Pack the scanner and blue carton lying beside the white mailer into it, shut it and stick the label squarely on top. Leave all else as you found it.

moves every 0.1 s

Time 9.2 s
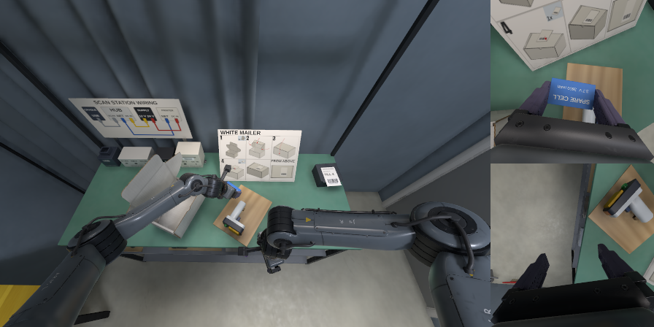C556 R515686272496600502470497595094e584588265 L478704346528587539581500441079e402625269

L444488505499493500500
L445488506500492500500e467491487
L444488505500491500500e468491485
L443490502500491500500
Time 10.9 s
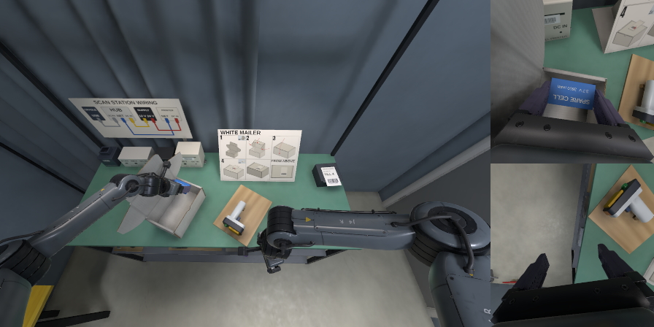C556 R515686272497600502470497595094e584588266 L420700347519588544592500460079e372614254

L501523499
L500531499
L500536500
L500537500
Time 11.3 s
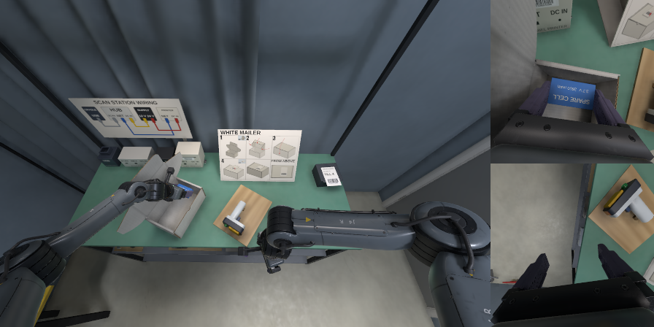C556 R515686272497600502470497595094e584588266 L420713347520588544592500460079e378619255

L500535500
L499530500
L500525500
L500519500
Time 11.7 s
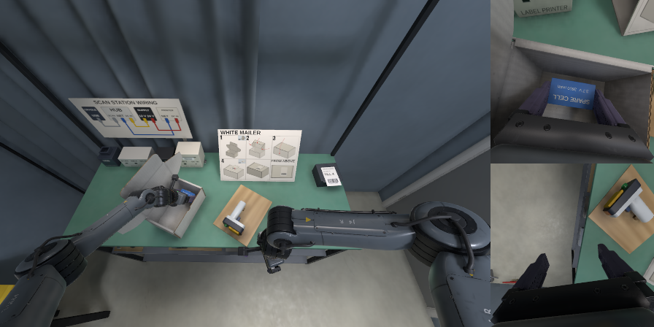C556 R515686272497600502470497595094e584588266 L420727347520588544592500460079e385625257

L500513500
L499507500
L500504500500500500510
hold
